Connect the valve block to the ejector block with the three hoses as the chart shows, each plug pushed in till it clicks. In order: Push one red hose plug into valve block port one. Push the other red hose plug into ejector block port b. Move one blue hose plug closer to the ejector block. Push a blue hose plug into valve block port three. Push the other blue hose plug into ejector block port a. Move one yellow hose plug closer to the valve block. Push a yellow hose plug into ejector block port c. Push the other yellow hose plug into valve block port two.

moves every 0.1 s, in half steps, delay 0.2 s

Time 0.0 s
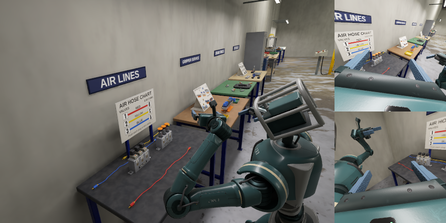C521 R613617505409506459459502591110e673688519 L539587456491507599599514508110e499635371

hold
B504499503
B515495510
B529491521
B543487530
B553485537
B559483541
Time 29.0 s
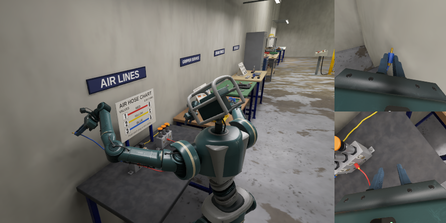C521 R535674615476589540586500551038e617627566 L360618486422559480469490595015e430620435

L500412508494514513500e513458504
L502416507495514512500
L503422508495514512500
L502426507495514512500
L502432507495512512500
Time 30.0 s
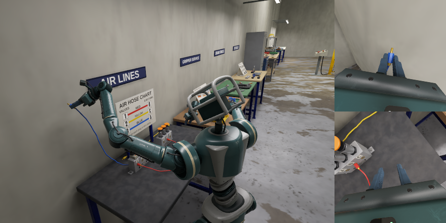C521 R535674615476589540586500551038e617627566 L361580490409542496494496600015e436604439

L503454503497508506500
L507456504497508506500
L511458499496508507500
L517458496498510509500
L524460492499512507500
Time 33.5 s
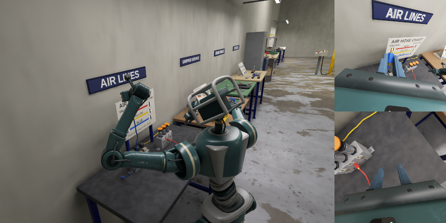C521 R535674615476589540586500551038e617627566 L446574486458539582589501545015e435612410

L578564551485518492500e500484530
L571568553484510494500e499482534
L565572556484506494500e501478544
L558574558484504494500e501480550
L553576561483504495500
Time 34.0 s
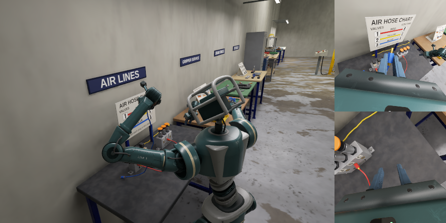C521 R535674615476589540586500551038e617627566 L466591499472552581595500532015e434608418

L546578563483504495500
L540580563484502494500
L537582563486502495500
L536584562484504497500
L531588561483504495500
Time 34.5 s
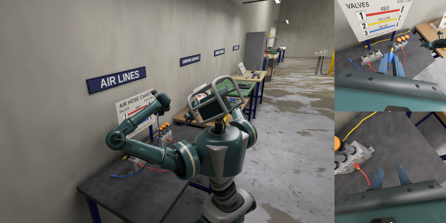C521 R535674615476589540586500551038e617627566 L478612516477565573595500530015e435605435

L528588558484504494500e507510561
L527592554484504494500
L524594551486504495500
L521596549486502495500
L518598546487504496500
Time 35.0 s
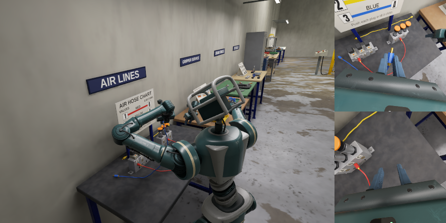C521 R535674615476589540586500551038e617627566 L486635531483576563596500527015e437609452

L513598542489504498500
L512602538489506498500e506538541
L507602534489506498500e506538535
L504602531489504498500e504542531
L501604528489504498500
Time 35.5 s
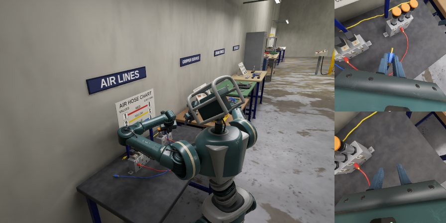C521 R535674615476589540586500551038e617627566 L489662542487583554597500523015e438619464

L501606525489504498500
L500606524490506496500
L500608524490506496500
L498606526489504498500e513546525
L500604524490504499500
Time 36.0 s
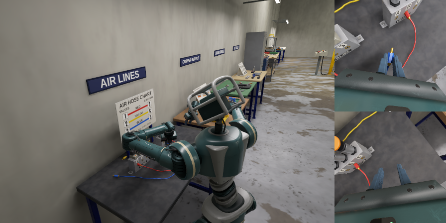C521 R535674615476589540586500551038e617627566 L489690549491589546598500519015e440633472

L499596518493504499500
L499584513494504497500
L499564507
L500548503
L500530500
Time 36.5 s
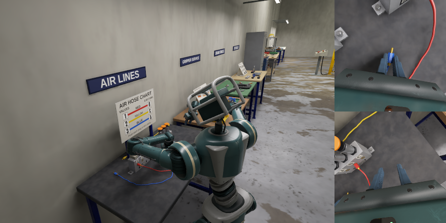C521 R535674615476589540586500551038e617627566 L489713553494592540599499516015e444644477

L500516500
L500506500
hold
hold
L500500500
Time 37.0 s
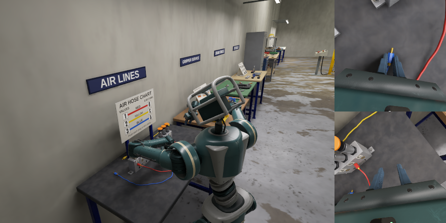C521 R535674615476589540586500551038e617627566 L489718553494592540599499516015e445647477

L500500500499500501523
hold
L500500500500500500500
hold
R499500499 L501496499
R492502488500502500500 L502478491
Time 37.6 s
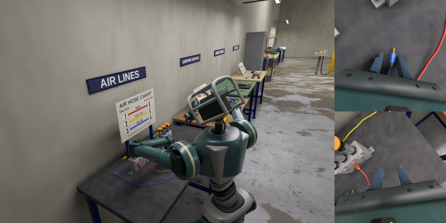C521 R535674615476589540586500551038e617627566 L489718553494592540599500516038e445647477

R483504474500504500500 L502454480e488468489
R474506460500506500500 L493428466500494500500
R468508449500508500500 L485412457500490500500
R466512445500508500500 L475408447500486500500
R465512444500508500500 L465412444500482500500
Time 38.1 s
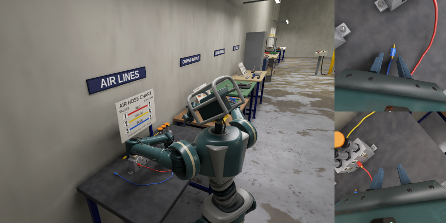C521 R530675607478589541588500548038e614627566 L488704547492591540598500520038e441639472

R463514445500508500500 L451428434499480499500
R463514445500508500500 L442448424497480500500e463466418
R466516448500508500500 L434472415497480500500
R468518446500508500500 L429488414499480499500
R466520445500508500500 L428496413500480500500
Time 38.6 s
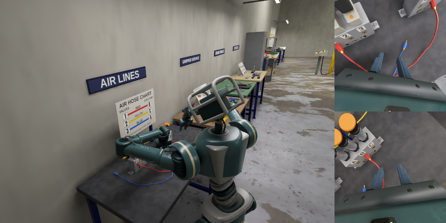C521 R521679593481588543591500541038e606627567 L476688529486592538594500535038e432630453

R465520446500508500500e453494498 L429498414500480500500
R466520448500508500500e452496497 L428498413500480500500
R468520449500508500500 L425500416499480499500
R466524448500508500500 L418506423497480500500
R466524448500508500500 L412510436497480500500
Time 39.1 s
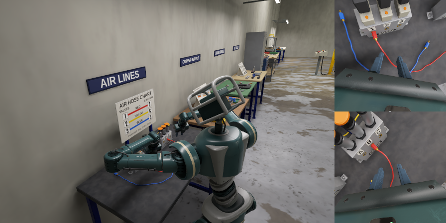C521 R512684579484588544594500534038e594627566 L456687506480591535586499552038e428632423

R468526449499508499500 L403516452499480501500
R468526449500508500500 L397520468500480500500
R466526451500508500500 L395526488500480500500
R468530449500508500500 L394530507500480500500
R469530451500508500500 L398534523499480501500e491498527
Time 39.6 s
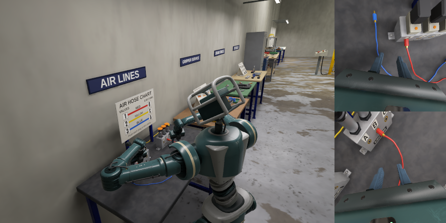C521 R503691566487588545596500527038e580631564 L431691495474592530575499566038e432636405

R469530451500508500500 L401536535499480501500e487498547
R468532452500508500500 L405536546501480501500e484500559
R469532453500508500500 L410536551501482501500e485504567
R474528457500508500500 L425532550500484503500e488504570
R478522464500506500500 L441524544500486503500e492504563
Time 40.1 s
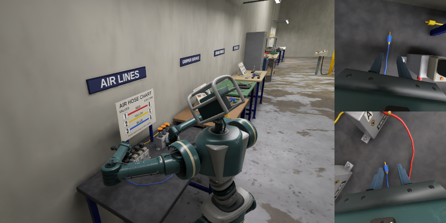C521 R495699553491588546598500520038e566636558 L406701504469592525562500578038e429636417

R485516475500504500500 L458516535501490501500
R489512485 L472512525500494500500
R494506492 L487506515500496500500
hold
hold
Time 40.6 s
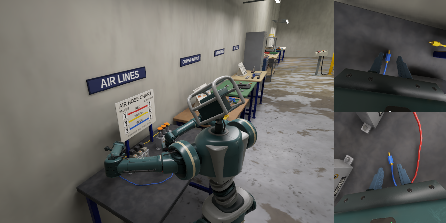C521 R491703547493588546599500516038e560639554 L395706511467592522556500583038e428637428

hold
R502512510500498500500 L501514496
R502526521500496500500 L505528491500502500500
R502542531499494501500 L507544490
R499550531499494501500 L505550491500502500500
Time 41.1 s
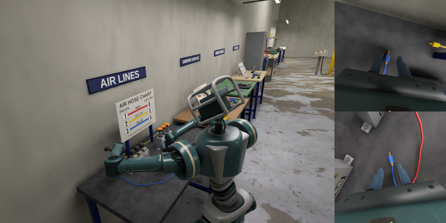C521 R491706549492588546598499518038e561640555 L396708511467592522556500583038e428638427

R497548527 L503548494
R497538519 L501536499
R498522511 L500522500
R499512504 L500512500
hold
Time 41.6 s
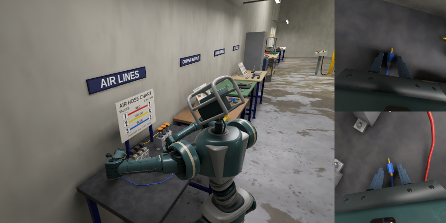C521 R490716555490588546598500520038e563646555 L396718510467592522556500583038e428641428

R499504501 L500506500500500500500
hold
hold
R499504501500500500463 L500506500501500499462
hold
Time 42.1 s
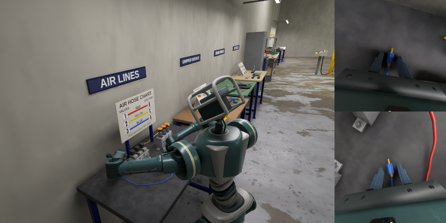C521 R490716555490588546598500520037e563646555 L396718510466592522556500583038e428642428

R501504501
hold
hold
hold
R500502503 L503502503
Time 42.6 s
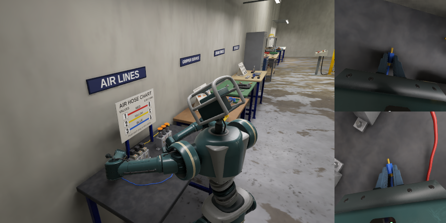C521 R490716555489588546598501521015e563646555 L396718509466591522556500583015e428642428

R500494503500496497500 L504484504
R500484503501492499500 L506458503
R499470501500486500500 L515426492
R499460501499482501500 L527410482
R500458506499480501500e512484511 L544410472e504470457
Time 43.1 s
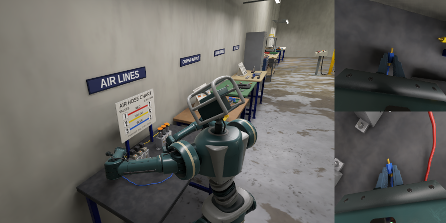C521 R490713556488588545597500526015e564644556 L398710509467592523557499583015e428639425

R500458508500478500500e522466515 L556418468e505472456
R505460513500478500500 L563424463499498499500
R505460515500480500500 L565426461
R505466518500480500500 L569428463
R505466521500480500500 L571428467
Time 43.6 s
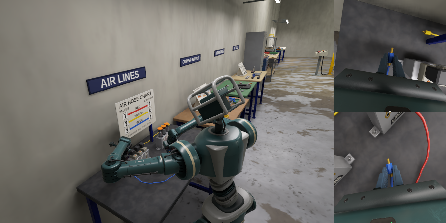C521 R491702558480588542590500544015e570636560 L412688501467591523556499583015e430634413

R507468522499480501500 L578434474
R508472526499480501500 L586446483499498499500
R510476531501480501500 L592470503
R511482532500480500500 L593494522
R512490535500480500500 L587522541e488484578
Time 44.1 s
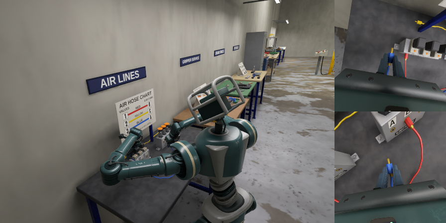C521 R493694564472588538580500559015e579632563 L433673496467591523555500583015e430631411

R512498538500480500500 L579542553e490488591
R512508535500480500500 L567554560e496494599
R513516533500480500500 L560562562
R510522531500480500500 L553566564500500500500
R509526529499480501500 L553568564
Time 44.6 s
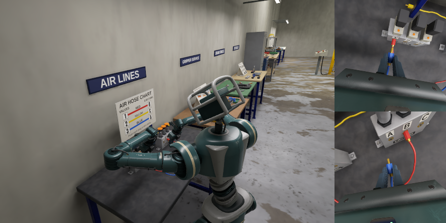C521 R496695573466588532568500573015e588633566 L452684509467592522555500583015e429629435

R503528530499480501500 L551566563
R494526530501482501500 L548566563
R486524530500490500500 L530558559
R479522527500496500500 L510550558501498499500
R477516522 L489536544e513510531
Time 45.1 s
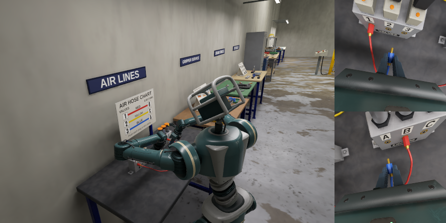C521 R496701581461588526556500583015e590637566 L464701526466592521555501584015e434636458

R481510515e480502495 L476522529e506504514
R488504508 L477508517
R492500503 L488504508
L494502503
hold
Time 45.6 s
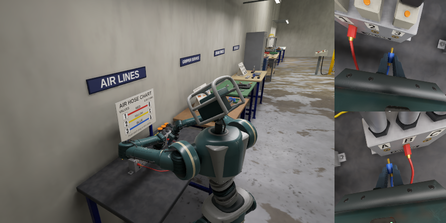C521 R491704585461588526556500583015e586639565 L460707533467592522554500584015e435638462

L500500500
hold
R499500501 L499500501
R490498508 L489498509
R482498514 L478494515499502501500
R481500515 L477494517
R484502512 L484498512501500501500
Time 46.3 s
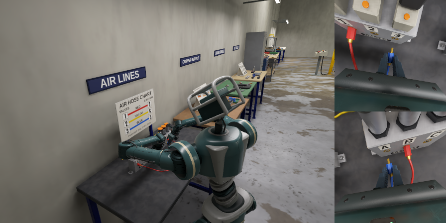C521 R490703586460588526556500583015e584639565 L459707534467592522554500584015e435638462

R488500508 L488500508
R489500506 L489500506
R492500506 L489500506
R492500506 L492500506
hold
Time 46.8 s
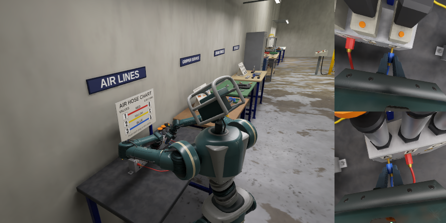C521 R486704589461588526556500583015e580640564 L455706537466591522554500584015e435638462

hold
hold
R490500508 L489500506
R481500512 L481500512
R474500517 L474500517
R473500518 L471500520
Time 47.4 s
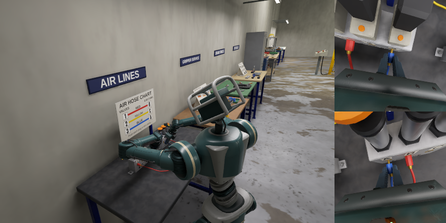C521 R485704590461588526556500583015e578641563 L454706537467592521555500584015e435638462

R473500518 L471500520
R479500514503500503500 L477500517
R489500509 L488500508
R496500504 L496500504
R500500500 L500500500
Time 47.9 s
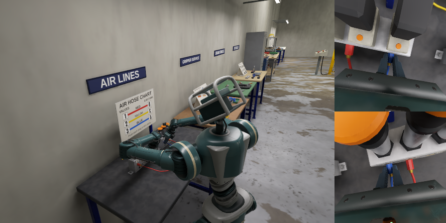C521 R484704591463589525556500583015e576641562 L452706539467592521555501584015e436639463

R504500498 L506500497
R504498498
hold
R503498497
hold
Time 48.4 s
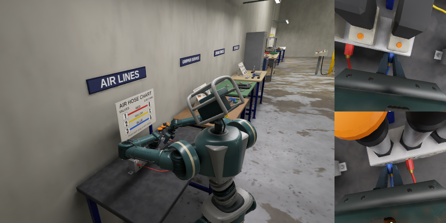C521 R484704591461588526555500583015e578641563 L452706539466591522554500584015e435639462

R504498498499500499523 L504500496499500499523
hold
hold
R501500499
hold
hold
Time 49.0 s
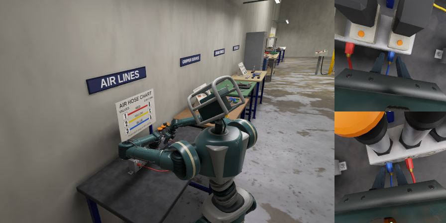C521 R485704590461588526556500583037e578641563 L453706538466592522554500584038e435639462

R501496499 L503496500
R510478495 L506480497
R522458493501502501500 L509460490501500501500
R542450498501510501500 L507438477
R557454506500520500500 L501424466e487460467
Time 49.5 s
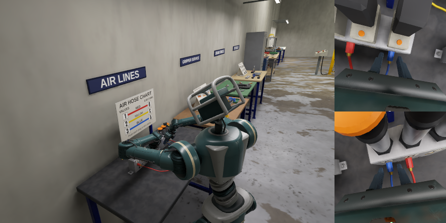C521 R486701590461588526556500583038e581638564 L453704538466592522554500584038e435637462

R564466515499530501500 L488420457e485454454
R566480522497536500500 L478426450
R569488528497538500500 L470430446
R568490526497538500500 L469432448
R569490525500538500500e541484502 L474442455
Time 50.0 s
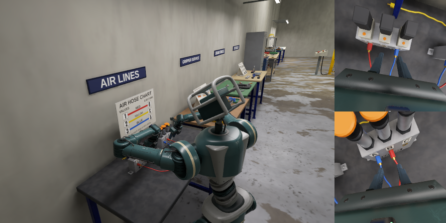C521 R501692593467588534573501568038e594632567 L451684527466591523555500584038e431627449

R569490525500538500500e540484501 L480450463
R566490525497536500500e538486500 L484464472
R568490526497538500500 L488476481
R569490525497538500500 L495488490
R569494525499538501500
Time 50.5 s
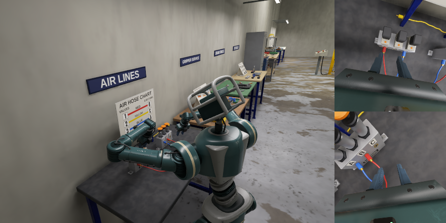C521 R519689599479588542592504539038e605629567 L445671517466591523555500584038e429624438

R568496526499538501500
R569498528499538499500
R566498528499536499500
R568500529499538501500
R566504528499538501500
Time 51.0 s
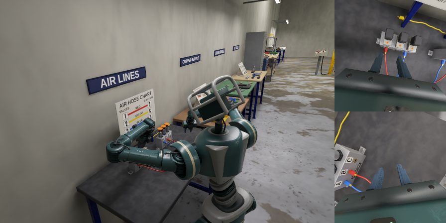C521 R537688606493589545600505506038e615629566 L445670516466591522555500584038e429624437

R568506526497538500500
R566506528499538499500e521496495
R565508529500538500500
R565508529499538501500
R566512528497536500500
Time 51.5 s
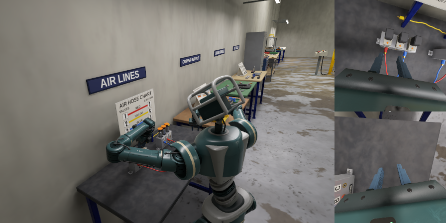C521 R555689613507590544596506472038e622629565 L445670516466591522555500584038e429624437

R565512529497538500500
R564514528499538501500
R562514530499538501500
R565514529499538499500
R562516530499538499500
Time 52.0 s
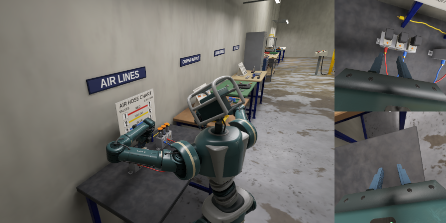C521 R572692620519591537581507441038e626632564 L445670517466591522555500584038e429624437

R561516528499536501500
R561516528499536501500
R562518530499538501500e496502502
R561520531499538501500e490506505
R558518531500538500500
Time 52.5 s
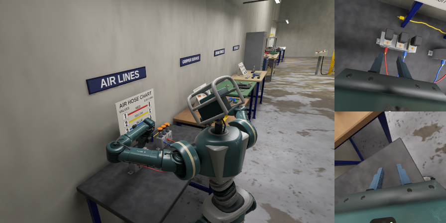C521 R588696628530592527556506418038e627634564 L445670516466591522555500584038e429624437

R558520528500538500500
R557520530499536501500
R551518524499532501500
R541514521500526500500
R529512516500518500500
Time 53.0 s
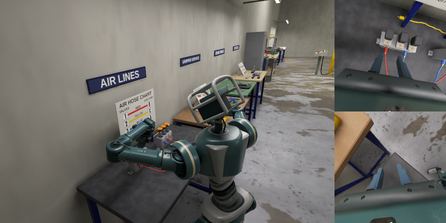C521 R604701636535592514525505403038e622637565 L445670516466591522555500584038e429624437

R520508510500512500500
R512504505500508500500
hold
hold
hold
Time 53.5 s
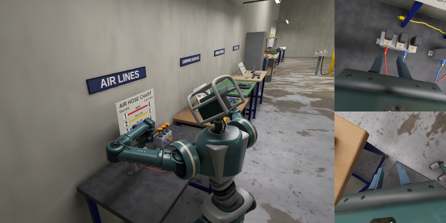C521 R610704639537593509512505401038e619639566 L445670516466591522555500584038e429624437

hold
hold
B500498502
B500495506
L500500500 B501491511
B502488515
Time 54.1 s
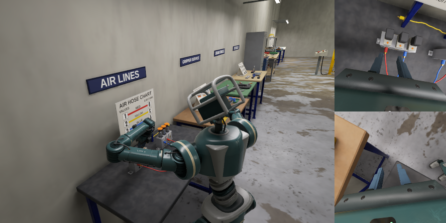C521 R609704639537593509513505401038e619639567 L445670516466591522554500584038e430624437

B502485519
B502482523
B503478527
B503476530
B504473534
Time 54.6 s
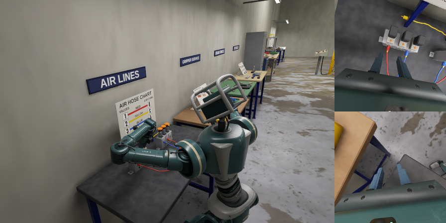C521 R602703648536593512520505402038e616639576 L447670513464591520548500588038e438624433

B504471537
B505468540
B505466543
B505464546
B505463547
